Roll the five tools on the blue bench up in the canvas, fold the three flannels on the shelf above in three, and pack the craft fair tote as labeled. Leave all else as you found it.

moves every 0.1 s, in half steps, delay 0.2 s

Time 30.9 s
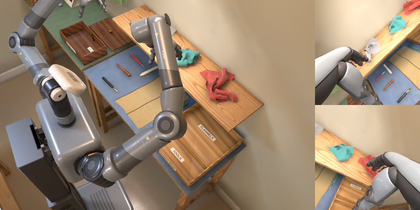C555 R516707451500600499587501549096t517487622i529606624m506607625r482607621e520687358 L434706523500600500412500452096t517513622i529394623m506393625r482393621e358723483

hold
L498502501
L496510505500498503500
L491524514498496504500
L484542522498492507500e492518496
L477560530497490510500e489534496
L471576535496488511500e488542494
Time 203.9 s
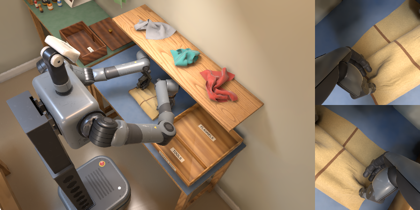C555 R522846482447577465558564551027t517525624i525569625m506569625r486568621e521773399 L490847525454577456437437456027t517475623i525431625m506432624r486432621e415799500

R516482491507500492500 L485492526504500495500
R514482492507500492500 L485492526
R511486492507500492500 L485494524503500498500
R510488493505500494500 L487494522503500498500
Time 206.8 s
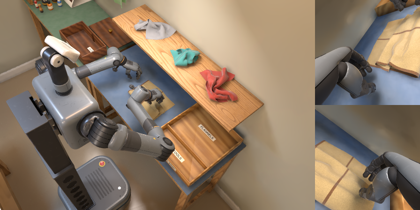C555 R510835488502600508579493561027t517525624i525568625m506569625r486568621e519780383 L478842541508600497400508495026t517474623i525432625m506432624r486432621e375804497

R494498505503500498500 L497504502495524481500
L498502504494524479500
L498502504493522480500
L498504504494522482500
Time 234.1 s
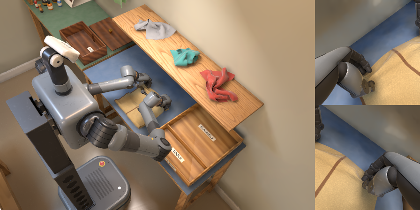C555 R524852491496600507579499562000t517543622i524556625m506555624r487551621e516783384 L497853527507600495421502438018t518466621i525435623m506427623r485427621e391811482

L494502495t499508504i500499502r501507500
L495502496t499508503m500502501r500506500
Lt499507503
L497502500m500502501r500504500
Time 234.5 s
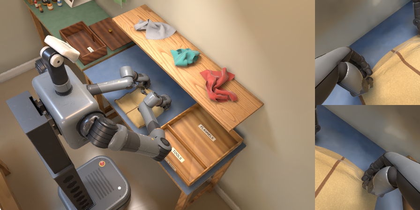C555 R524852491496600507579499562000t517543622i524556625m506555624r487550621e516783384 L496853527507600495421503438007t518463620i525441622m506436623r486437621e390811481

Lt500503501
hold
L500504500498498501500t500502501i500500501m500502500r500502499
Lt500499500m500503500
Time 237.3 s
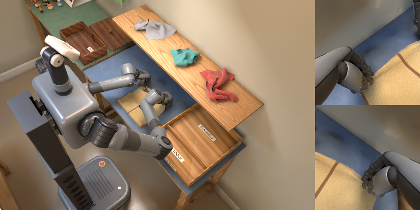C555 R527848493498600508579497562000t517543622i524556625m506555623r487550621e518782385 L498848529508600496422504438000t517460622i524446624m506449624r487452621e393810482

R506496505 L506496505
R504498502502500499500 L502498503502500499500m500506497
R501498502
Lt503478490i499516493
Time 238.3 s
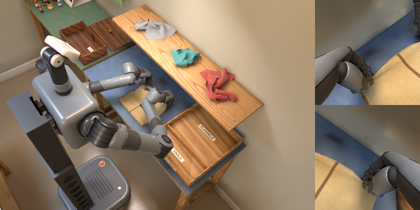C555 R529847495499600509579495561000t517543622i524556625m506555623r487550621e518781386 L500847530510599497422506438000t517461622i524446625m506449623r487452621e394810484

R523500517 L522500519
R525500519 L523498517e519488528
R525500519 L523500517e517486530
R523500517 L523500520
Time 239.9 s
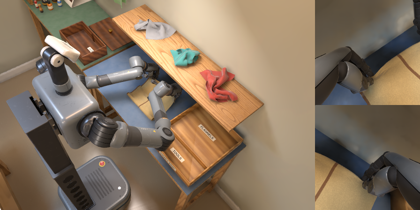C555 R540840503502599512579491561000t517543622i524556625m506555623r487550621e520777393 L511840539512599499422509438000t517461622i524446625m506449623r487452621e403806492

R481474485i499484493 L478474484502498496500
R478476484503500498500 L478476484502500496500
R478476484505500496500 L480476483502500496500
R478476484504500495500 L480476483502500496500
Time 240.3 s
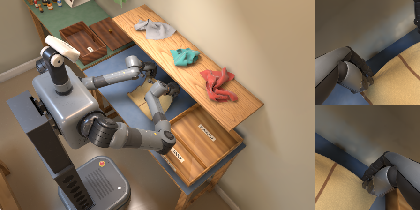C555 R536834500505599514579488560000t517543622i524556625m506555623r487550621e521776389 L507834536516599502423513438000t517461622i524446625m506449623r487452621e399808489

R478478481502500496500 L477478483505500496500
R477482480502500496500 L477482483505500496500
R474484479502500496500 L474484479502500496500
R471486479504500495500e501498482 L472484476502500496500
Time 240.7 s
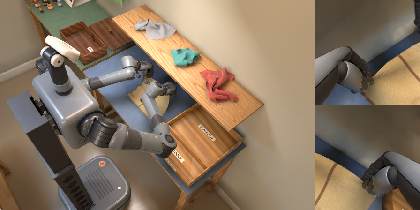C555 R532828497508598516578483560000t517543622i524556625m506555623r487550621e521776384 L503829532519598504423517438000t517461622i524446625m506449623r487452621e393809487

R470488477504500495500 L469486476504498495500
R469488476504500495500 L470488477504498495500
R471490479 L474490479502500496500
R478492484503500498500 L478492484503500498500
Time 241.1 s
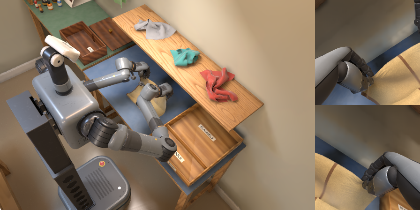C555 R525825492512597519578478559000t517543622i524556625m506555623r487550621e521777379 L496825527522597507425522438000t517461622i524446625m506449623r487452621e385811481

R487496490 L486494491
R494498495 L494498495
hold
hold
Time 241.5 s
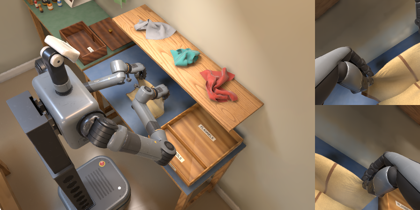C555 R521823489514597521577476559000t517543622i524556625m506555623r487550621e521778377 L492824524524597509425524438000t517461622i524446625m506449623r487452621e381811479

hold
hold
hold
Le492496516
Le482490539
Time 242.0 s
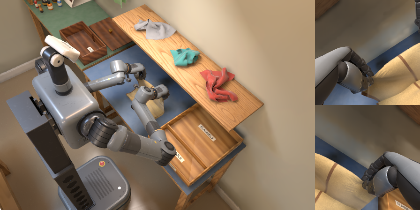C555 R521823488514597521577476559000t517543622i524556625m506555623r487550621e521778377 L492824524524597509425524438000t517461622i524446625m506449623r487452621e381811479

L497500500e475484554
Le476480558
Le480476556
R496500495502502499500 L496502495499500498500e481480537
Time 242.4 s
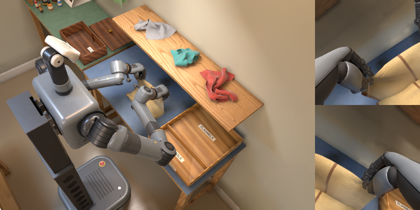C555 R521823489514597521577476559000t517543622i524556625m506555623r487550621e521778377 L492824524524597509425524438000t517461622i524446625m506449623r487452621e377808489

R490504490502502496500 L491502492500500497500
R481506485504500495500 L482504486504500495500
R474506479504500495500e495506486 L474506479505500494500
R472508476505500494500e494508485 L469508476505500494500
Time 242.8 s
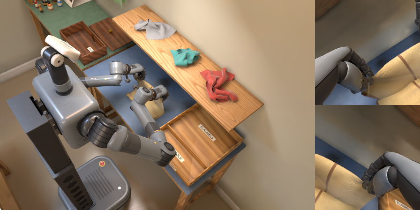C555 R519824487516596522577474558000t517543622i524556625m506555623r487550621e520779375 L490824523526596510426527438000t517461622i524446625m506449623r487452621e373805492

R470510477507500492500e491512484 L469510476505500494500
R469512476507502492500e488514484 L470510477506498491500
R469510476507502492500 L470510477506498491500
R470512477506500491500 L472514476507500492500
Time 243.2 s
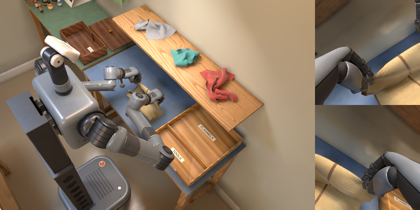C555 R514825483521594526576468557000t517543622i524556625m506555623r487550621e519781372 L485826518530594514427532439000t517460622i524446625m506449623r487452621e366806487

R471516479506500491500 L473516478507500492500
R474520479507500492500 L474520479506498491500
R475526481507500492500 L475522481507498490500
R477524483507502490500 L477524483508500491500
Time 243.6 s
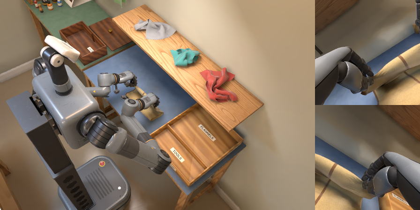C555 R508828478527592530574460554000t517543622i524556625m506555623r487550621e516784369 L479829513536591519430540441000t517460622i524446625m506449623r487452621e357805478

R477524483507502490500 L480524483507500492500
R480524483507500492500e489512496 L481524485506498491500
R480526483507500492500e492510496 L479526486507498490500
R481526485507500490500 L481524485507500490500
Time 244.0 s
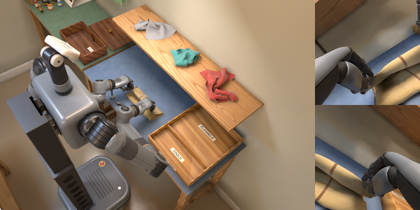C555 R502834474534587535571452551000t517543622i524556625m506555623r487550621e512788367 L474834509542587524434548442000t517460622i524446625m506449623r487452621e351803463

R481526485507502490500 L482524486507500490500e496490432
R483526488507502492500 L484520489509498488500e500490444
R486526488505500494500 L486524488508498491500
R487526490507500492500 L486532485e492492486
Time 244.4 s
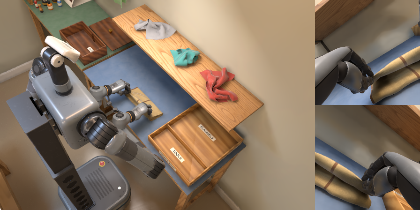C555 R499839471540583539568444548000t516543622i524556625m506555623r487550621e509791366 L470839507549582530439557445000t517460622i524446625m506449623r487452621e350801449

R487526490507500492500 L485532486504500495500e476492531
R486522491505500494500m500494498 L487524490506500491500e470492556
R487518492505500494500 L490518493506500491500
R491514494504500495500 L494512495
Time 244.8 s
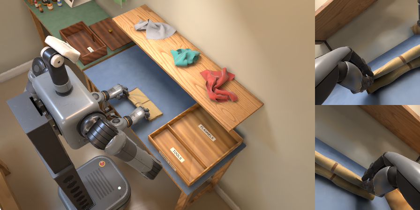C555 R496844469544579543565439545000t516543622i524556625m506555623r487550621e506793366 L467845504551579533441561447000t517460622i524446625m506449623r487452621e347800449

R498508497 L495508496500500497500
R500502497
R502500499500502500500
R500500500
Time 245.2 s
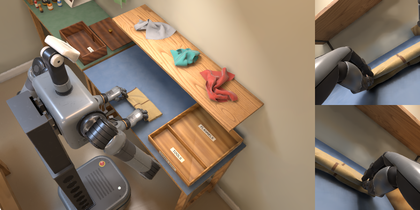C555 R495846468546577545563436544000t516543622i524556625m506554624r487550621e505795366 L466847503554576535443564448000t517460622i524446625m506449623r487452621e344799458

hold
hold
hold
Rt502513495i499491497m500501500r499506502 Lt501485495i499509497m500499500r500494502
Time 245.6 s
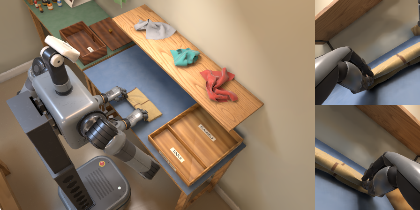C555 R495846468547577544564436543000t516543622i524556625m506554624r487550621e504795367 L466847503554576535443564448000t517460622i524446625m506449623r487452621e344799458

R502498499t500485504i501516503m500521504r498524505 L500498500t499513504i502483504m500476505r498476505
Rt500455503i504541502m500543503r496545503 Lt499542503i504458502m500458504r496456503
R500498497498500501500t501450501i504538501m500544500r496546498 L498496501500500503500t500548501i505452498m500456501r496455499
R502498496t501460497i503533496r497530496 L497496500t500539497
R501498494498498504500t500478496m500514497r499515496 L497498500500502503500t500522495m500483496r499486497
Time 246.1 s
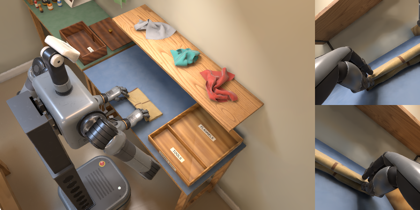C555 R495846468547577544564436543027t516529626i526571628m506574628r485573626e504795366 L466847503554576535443564448027t516472626i526430629m506428628r485429626e344799458

R500502493t499480496 L496504498497502502500t500520495r499492498
R498502494497500502500t499481494 L495504496495500504500t500520494
R494502492494500505500t498481494 L494502495496500505500t499520494
R492502489493498508500t498483494 L491502492496500508500t499520493
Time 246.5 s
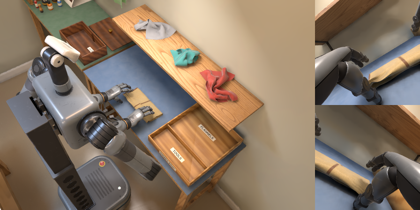C555 R496845467545578544565438544088t518499625i529604624m506604625r482604621e505794365 L466845504554577534442563448087t518500625i529396624m506397625r483398622e344799455

R490500490493498508500t498485494 L490500490494502509500t498518493
R488498491493500508500t498488495 L488498491494502509500t499516494e518492431
R488496491492500509500 L489492496494500509500e522490436
R488494491492498509500t500504502 L490490497493500508500t499504498e518490451
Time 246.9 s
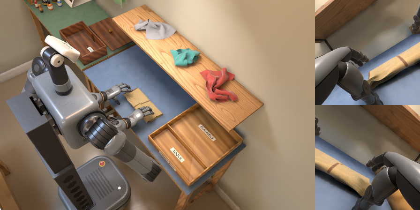C555 R494844466541582541567443547096t517485621i529604624m506605625r482605621e506793363 L464845502550581530439558446096t517514621i529396624m506395624r482395621e346798445

R491492492492498509500t501509504 L494488495493500508500t500494502e489494506
R492490493492498509500t501510504 L494488495494500509500t500489504e463498561
R497484500493500510500 L494486499493500510500t501489504
R501480504491500512500 L497484502490502513500
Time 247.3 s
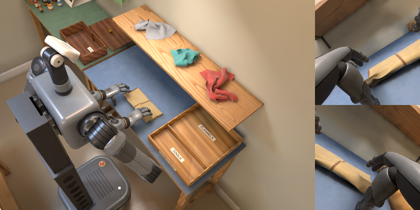C555 R492843463535586536570450551096t516482620i529604624m506605625r482605621e506792361 L462843501545586526435551443096t516522618i529396624m506395624r482395621e348796437

R505476504491500512500 L502478503488502514500
R509472506491498512500e518484504 L508474504490502513500t500499501
R510472507490498513500 L509472506491500512500
R510472507490500513500 L508474507491502514500
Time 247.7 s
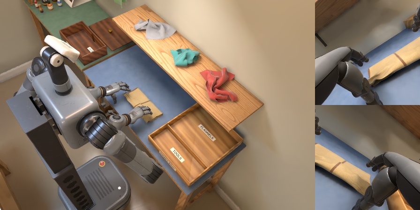C555 R491839463527591531574460554096t517488622i529604624m506605625r482605621e508790360 L461840501537591519431541441096t517512622i529396624m506395624r482395621e341797455

R508472507491500512500 L508474507491502514500
R506472508491498512500 L508472507490502513500
R508474507490498510500 L506474505491500512500
R508478504492500509500 L505480504494500509500
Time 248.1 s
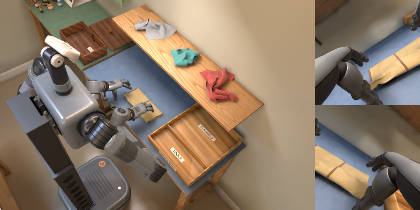C555 R493834465518595524577471557096t517488622i529604624m506605625r482605621e511787361 L463834502528595512427530439096t517511622i529396624m506395624r482395621e343798468

R504486502 L504488502496500505500
R501494502500500503500 L501492502497500502500
R501498502498500501500 L498496501498500501500
hold
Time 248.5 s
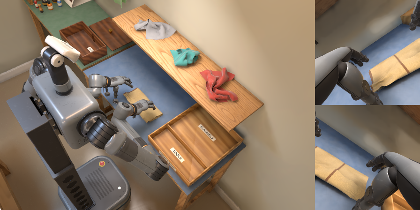C555 R494829466512597519578479559096t517488622i529604624m506605625r482605621e513785362 L464830502522597507425522438096t517511622i529396624m506395624r482395621e347800473

L501500502
hold
hold
hold
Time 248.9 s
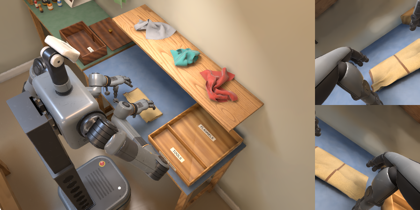C555 R494829466511598518578480559096t517488622i529604624m506605625r482605621e513785363 L464829503522597507424521438096t517511622i529396624m506395624r482395621e347800474

R499500498
hold
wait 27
R501500504500500503500 L499500508498502501500t500497501i500505501m500504500r500502500
R502500509496498505500 L499500518500504503500t500491501i499510500m500509500r501507500
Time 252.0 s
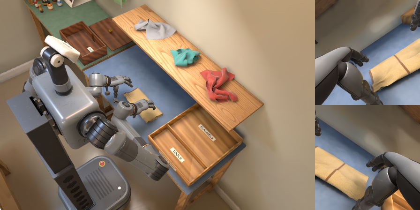C555 R494829466511598518578480559096t517488622i529604624m506605625r482605621e513785362 L464829503522597507424521438096t517511622i529396624m506395624r482395621e347800474

R504502515492498509500e509494518 L496502531501506504500t500488501i499513500m500513500r501511500e496488538
R502504519490500513500e511494524 L495504539499508506500t500489500i500505499m500511500r501511500e494482545
R501502522489500516500 L494504545499510506500t500493501i500502501m500502501r501508500
R500502523488498517500 L493502548499512506500t499499500i500502500m500502500r500500499
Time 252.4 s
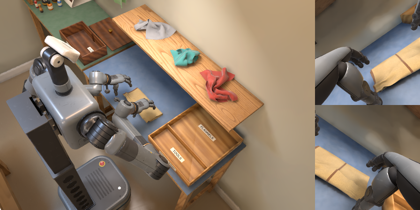C555 R495829467507599516578485560096t517488622i529604624m506605625r482605621e514785364 L464830506520598506422520440081t517503624i528406625m506403624r483402621e347799479

R498504524486498515500 L492502546498510507500t499499500m500502500r500502500
R497504525486498515500 L494500545498510507500
R493504528488498517500 L494502545499510506500m500501500
R491506527486498518500 L494502542499508506500r500501500
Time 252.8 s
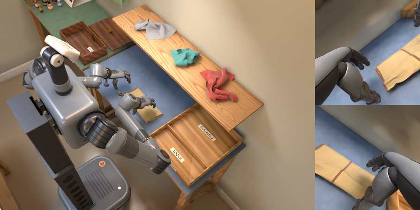C555 R494830471496600506579499562096t517488622i529604624m506605625r482605621e515784371 L462830516516599504417515446071t517498624i527410625m506409624r483408621e346794489

R490506530486498518500 L495504536499508506500
R490506530486498518500 L499504528501508504500
R489506531485498519500 L503506523501508504500
R487506532485498519500 L505508516500508503500
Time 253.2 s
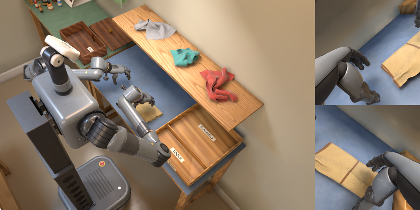C555 R492832477483598496577516562096t517488622i529604624m506605625r482605621e515785379 L461831525512599502413511452070t516497624i527411624m506410624r484410621e346789497

R486506531485500519500 L505508514501508502500
R489506528486500518500 L504510509501508502500
R489506526488498517500e497494540 L504508509501508502500
R491510522489498516500 L506510511500506503500
